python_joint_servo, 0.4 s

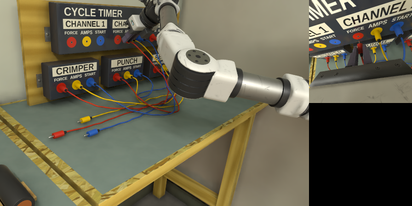R joints -27 94 68 91 118 75 -41, 901 -216 230, 71 -28 -65, -38 -93 -1, 15. Torso joints 628. Base. Camera 474 673 378, 29 -88 -38, -93 -35 9
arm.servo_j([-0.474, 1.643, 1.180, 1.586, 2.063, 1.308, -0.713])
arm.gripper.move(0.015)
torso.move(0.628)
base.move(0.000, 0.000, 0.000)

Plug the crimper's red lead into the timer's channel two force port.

arm.servo_j([-0.456, 1.646, 1.186, 1.559, 2.071, 1.300, -0.712])
arm.gripper.move(0.000)
